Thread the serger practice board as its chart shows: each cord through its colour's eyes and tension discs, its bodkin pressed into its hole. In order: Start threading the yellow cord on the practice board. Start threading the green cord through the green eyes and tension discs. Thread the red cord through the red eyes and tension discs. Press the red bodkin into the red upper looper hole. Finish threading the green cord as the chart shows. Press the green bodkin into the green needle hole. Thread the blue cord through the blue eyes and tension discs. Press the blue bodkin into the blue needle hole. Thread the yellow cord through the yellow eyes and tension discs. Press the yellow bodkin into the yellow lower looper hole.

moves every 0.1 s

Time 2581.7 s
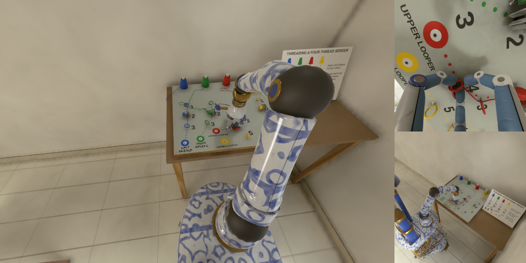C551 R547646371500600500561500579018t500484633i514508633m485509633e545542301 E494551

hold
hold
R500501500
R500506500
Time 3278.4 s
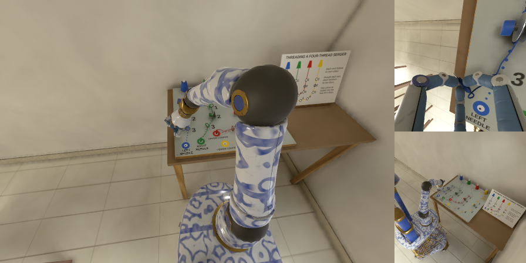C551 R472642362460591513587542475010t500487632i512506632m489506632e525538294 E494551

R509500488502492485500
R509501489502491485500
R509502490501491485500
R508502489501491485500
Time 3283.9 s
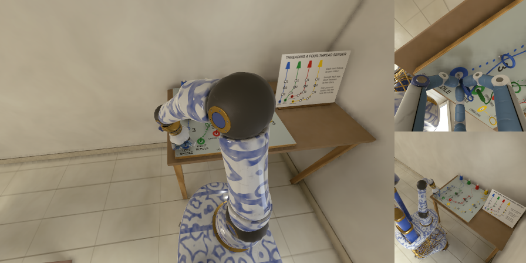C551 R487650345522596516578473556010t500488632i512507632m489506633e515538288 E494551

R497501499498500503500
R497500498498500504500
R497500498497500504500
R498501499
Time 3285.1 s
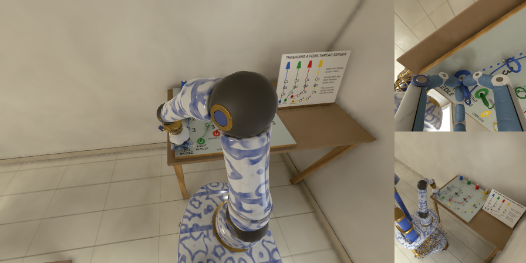C551 R485650344517598512579479557010t500488632i513507632m489506633e516538289 E494551

hold
hold
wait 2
R500501500
R500502500
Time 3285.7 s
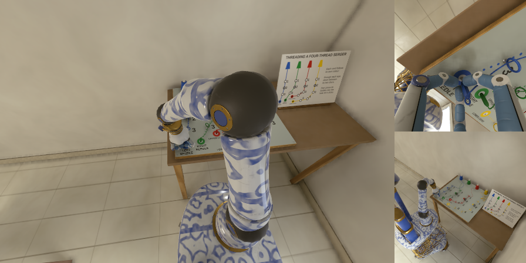C551 R485651344517598512579479557010t500488632i513507632m489506633e516538289 E494551

hold
hold
Ri497499499
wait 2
Rt500499500i498500499m502500499
Rt500496501i501502500m498502500
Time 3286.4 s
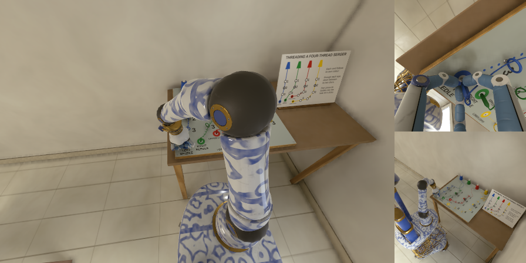C551 R485651344517598512579479557010t500488632i512506632m489506633e516538289 E494551

Rt500492501i505504500m494504500
Rt500492501i506504500m493505500
Rt500494500i506503500m494504500
hold
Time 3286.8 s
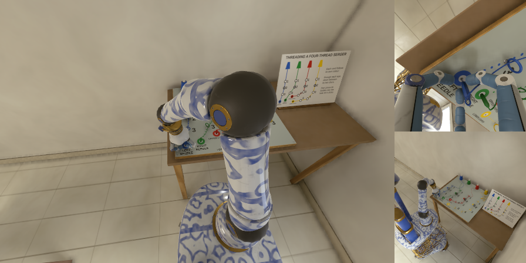C551 R485651344517598512579479557025t500479633i518510632m483510632e516538289 E494551

hold
hold
R500499500499500502500
R501497501497500505500
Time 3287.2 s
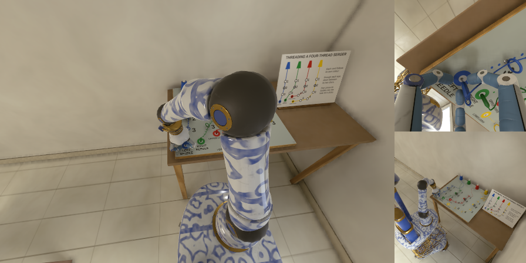C551 R485651344516598512580480557028t500478632i519511632m481511632e516538289 E494551

R503495502495500507500
R503494503494500508500
R502494502494500508500
R503494502495500507500
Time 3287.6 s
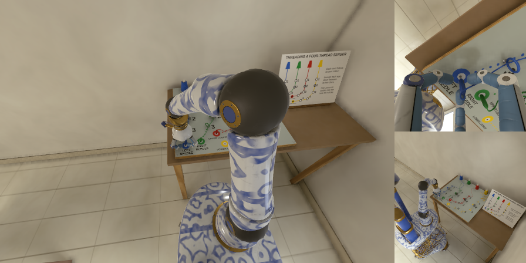C551 R486649345505600504581494558028t500478632i519511632m481511632e520537289 E494551

R502496502496500505500
R501498501498500503500
hold
hold
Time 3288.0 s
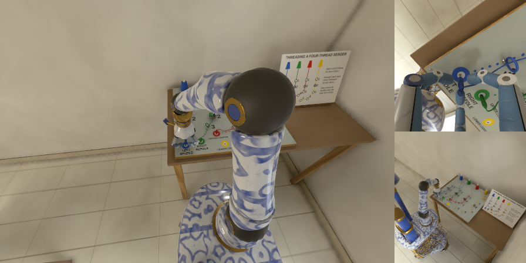C551 R486648345500600500581500558028t500478632i519511632m481511632e522537290 E494551

hold
Rt500503500i498499500m502499500
Rt500506500i496498500m504498500
Ri496498500
Rt500504500i496498500m504498500
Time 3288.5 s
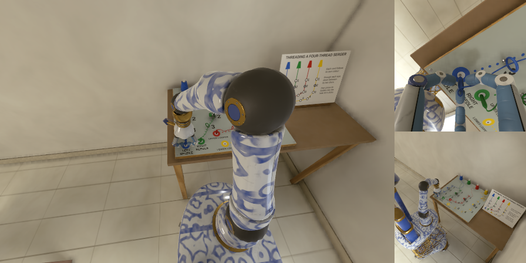C551 R486648345500600500581500558020t500483632i516509632m484509633e522537290 E494551

Rt500503500i496498500m504497500
Rt500503500i496498500m504497500
Rt500504500i496498500m504497500
Rt500504500i496498500m504498500
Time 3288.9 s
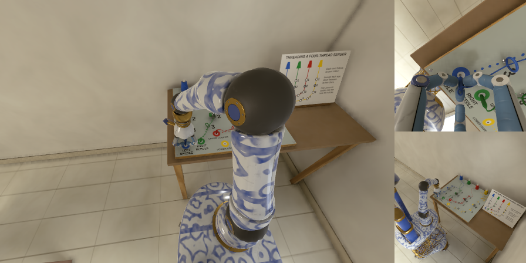C551 R486648345500600500581500558011t500487632i512507633m489506633e522537290 E494551

Rt500504500i496498500m505498500
Rt500504500i499500500m501500500
Rt500502498i496498497m504498497
Rt500506496i491495494m509495494
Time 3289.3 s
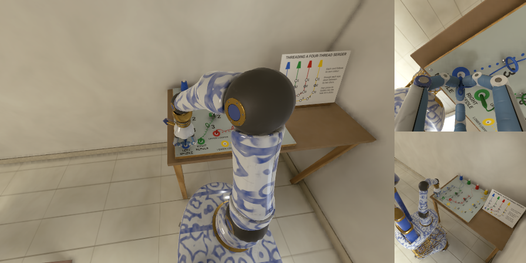C551 R486648345500600500581500558008t500489633i511507633m490506633e522537289 E494551

Rt500509494i486492490m514492490
Rt500509494i486492490m514492490
hold
hold
R500502500
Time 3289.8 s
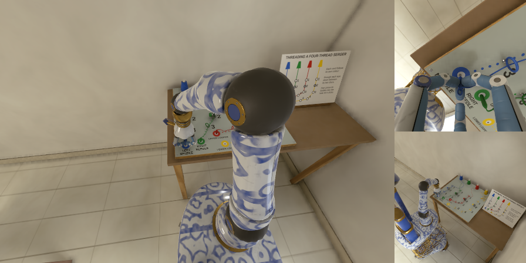C551 R486648345500600500581500558006t500490632i510506633m491505633e522537290 E494551

R500504500
R500505500
R500505500
R500505500
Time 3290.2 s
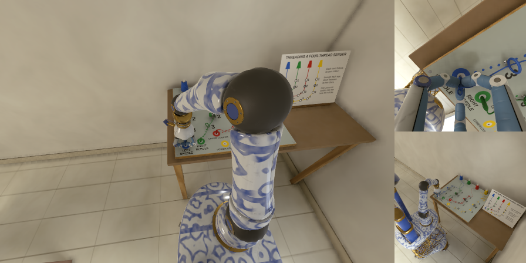C551 R486649345500600500581500558006t500490632i510506633m491505633e521538290 E494551

R500506500
R500507500
R500508500
hold
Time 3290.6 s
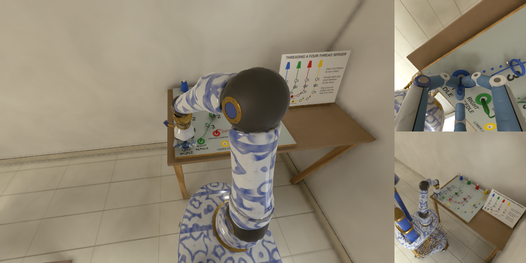C551 R486651345500600500581500558006t500490632i510506632m491505632e521538291 E494551

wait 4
R500502500
R500499500
hold
hold
hold
R500499500
hold
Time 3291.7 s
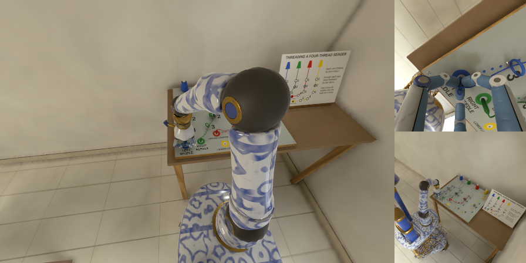C551 R486650345500600500581500558006t500490632i510506633m491505633e521538291 E494551

R500498500
hold
R500497500
hold
R500497500
hold
R500496500
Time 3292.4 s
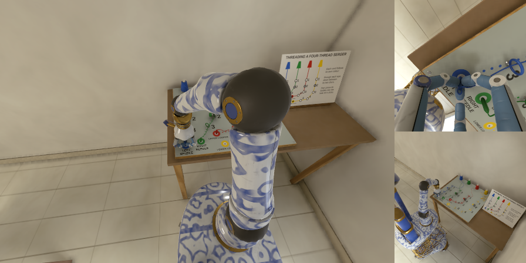C551 R486650345500600500581500558006t500490633i510506633m491505633e521538291 E494551

hold
hold
R500497500
hold
hold
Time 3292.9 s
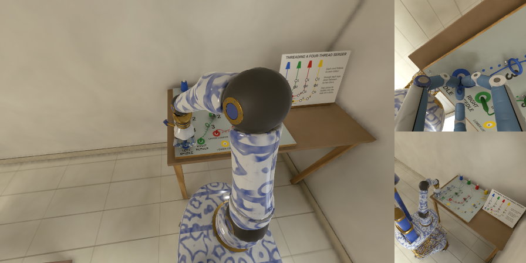C551 R486649345500600500581500558006t500490633i510506633m491505633e521538290 E494551

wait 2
R501497500
hold
R500497500
R500497500
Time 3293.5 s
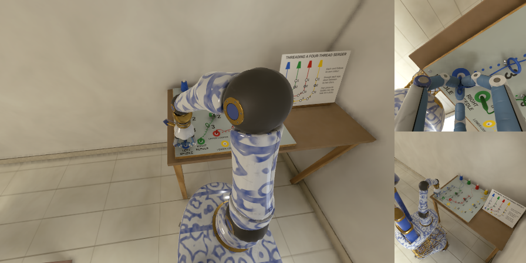C551 R486649345500600500581500558006t500490633i510506633m491505633e521538290 E494551

hold
R500498500
R500498500
R500498500
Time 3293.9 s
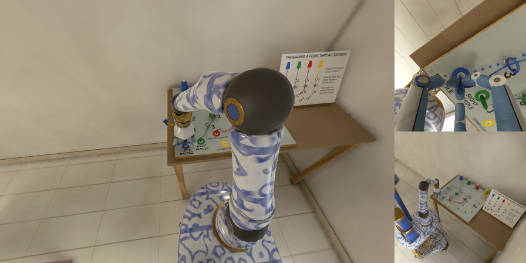C551 R486648345500600500581500558006t500490633i510506633m491505633e522537290 E494551

R500498500
R500498500
R500498500
hold
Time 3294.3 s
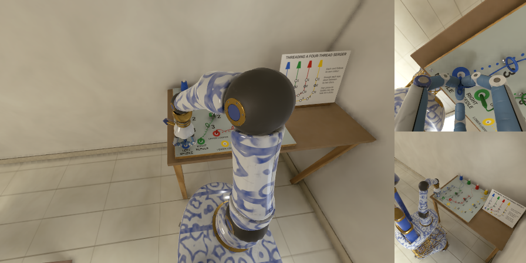C551 R486647345500600500581500558006t500490633i510506633m491505633e522537289 E494551

hold
hold
R500502500
R500505500
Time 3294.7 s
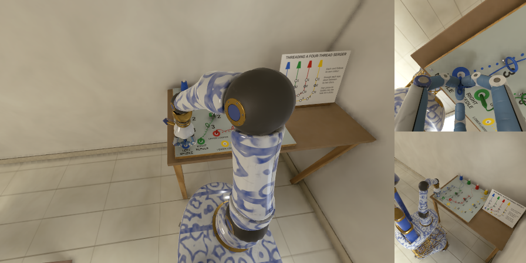C551 R486648345500600500581500558006t500490632i510506633m491505633e522537290 E494551

R500506500
R500506500
R500506500
R500507500
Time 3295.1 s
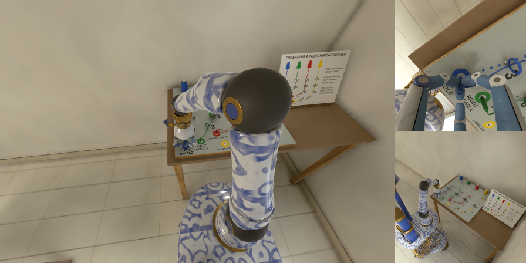C551 R486650345500600500581500558006t500490632i510505633m491505633e521538291 E494551

R500508500
R501508500500499500500
R501506500
hold
